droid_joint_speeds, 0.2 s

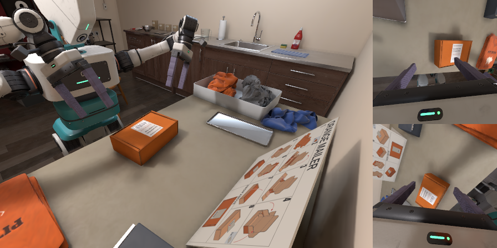R joints 128 42 -88 118 -74 84 -36, 417 -99 216, 41 19 -89, -81 -37 -46, 128. L joints 125 65 -97 98 -54 94 -122, 427 263 196, 7 -41 -91, 31 -86 41, 128. Torso joints 206. Base. Camera 951 -269 495, -53 63 -57, 75 66 2

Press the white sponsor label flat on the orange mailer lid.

done
